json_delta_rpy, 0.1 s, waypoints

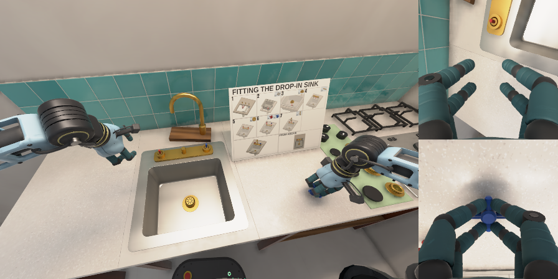R 346 -398 917, 0 0 -100, -11 99 0, 3, tips 19 -9 131, 19 10 131, -19 10 131, -19 -10 131. L 454 251 1055, 46 2 -89, -85 -30 -44, 34, tips 18 25 131, 19 -25 131, -19 -25 131, -19 25 131. Base. Head -3 48. Camera 131 -4 1444, 66 -3 -75, -5 -100 0

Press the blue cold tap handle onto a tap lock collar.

{"right": {"position": {"x": 0.8, "y": 10.2, "z": 46.6}, "rotation": {"roll": 0.3, "pitch": 0.2, "yaw": -0.5}, "grip": 0.00, "thumb": {"thumb_x": 0.0, "thumb_y": 7.8, "thumb_z": -3.9}, "index": {"index_x": 0.0, "index_y": -13.2, "index_z": -6.2}, "middle": {"middle_x": 0.0, "middle_y": -12.0, "middle_z": -5.6}, "ring": {"ring_x": 0.0, "ring_y": 11.9, "ring_z": -5.6}}, "left": {"position": {"x": -0.3, "y": 0.4, "z": 0.1}, "rotation": {"roll": -0.1, "pitch": 0.0, "yaw": 0.0}, "grip": 0.30, "thumb": {"thumb_x": 0.5, "thumb_y": -0.5, "thumb_z": 0.1}, "index": {"index_x": 0.0, "index_y": -0.6, "index_z": 0.0}, "middle": {"middle_x": 0.0, "middle_y": -0.3, "middle_z": -0.1}, "ring": {"ring_x": 0.0, "ring_y": -0.1, "ring_z": 0.1}}, "base": {"forward": -0.4, "left": 0.0, "turn_left": 0.0}}
